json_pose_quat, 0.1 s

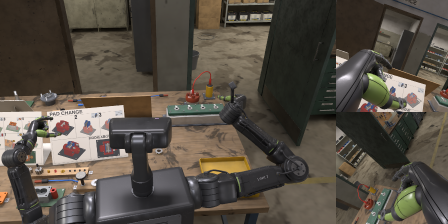R 442 -443 480, 95 12 -28, 10 -99 -8, 47, tips 15 4 126, 15 89 124, 6 44 74, -10 40 66, -22 39 59. L 503 329 390, 55 -77 -34, -81 -39 -44, 47, tips 15 -4 126, 15 -89 124, 6 -44 74, -10 -40 66, -21 -39 59. Base. Camera -554 38 1106, 82 -17 -55, -20 -98 0
{"right": {"position": [0.442, -0.443, 0.480], "rotation": [0.063, -0.800, -0.015, -0.596], "gripper": 0.047, "thumb": [0.015, 0.004, 0.126], "index": [0.015, 0.089, 0.124], "middle": [0.006, 0.044, 0.074], "ring": [-0.010, 0.040, 0.066], "little": [-0.022, 0.039, 0.059]}, "left": {"position": [0.503, 0.329, 0.390], "rotation": [0.132, 0.616, -0.538, 0.560], "gripper": 0.047, "thumb": [0.015, -0.004, 0.126], "index": [0.015, -0.089, 0.124], "middle": [0.006, -0.044, 0.074], "ring": [-0.010, -0.040, 0.066], "little": [-0.021, -0.039, 0.059]}, "base": [0.000, 0.000, 0.000]}

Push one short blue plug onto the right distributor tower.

{"right": {"position": [0.481, -0.425, 0.445], "rotation": [0.097, -0.830, -0.035, -0.548], "gripper": 0.040, "thumb": [0.015, 0.007, 0.121], "index": [0.016, 0.077, 0.108]}, "left": {"position": [0.509, 0.341, 0.371], "rotation": [0.099, 0.638, -0.575, 0.503], "gripper": 0.040, "thumb": [0.015, -0.007, 0.121], "index": [0.016, -0.077, 0.108], "ring": [-0.010, -0.040, 0.067], "little": [-0.022, -0.039, 0.059]}}
